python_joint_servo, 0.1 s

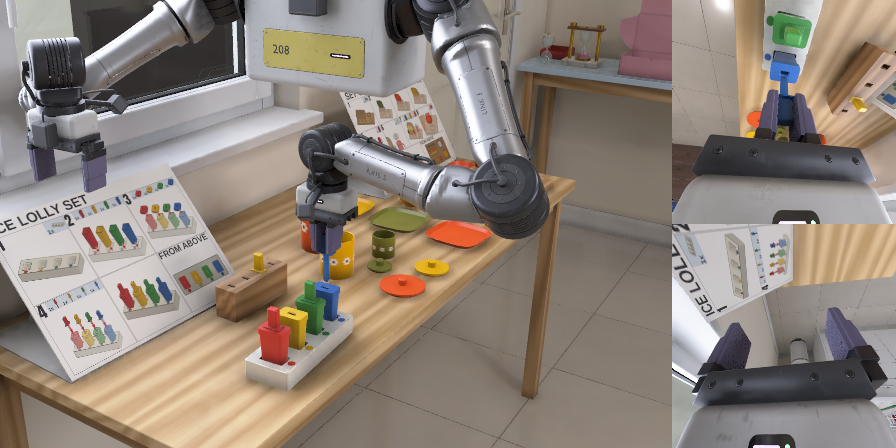R joints 52 32 -47 105 62 -115 54, 512 -188 336, 0 0 -100, 0 100 0, 94. L joints 44 37 -93 138 43 -97 -81, 226 108 180, 0 0 -100, -2 -100 0, 17. Torso joints 418. Base. Camera 1361 731 747, -82 -44 -38, -48 88 1
right.servo_j([0.916, 0.565, -0.819, 1.832, 1.089, -2.011, 0.946])
right.gripper.move(0.094)
left.servo_j([0.776, 0.639, -1.632, 2.416, 0.748, -1.689, -1.417])
left.gripper.move(0.017)
torso.move(0.418)
base.move(0.000, 0.000, 0.000)

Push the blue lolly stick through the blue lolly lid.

left.servo_j([0.772, 0.638, -1.636, 2.412, 0.736, -1.687, -1.414])
left.gripper.move(0.000)
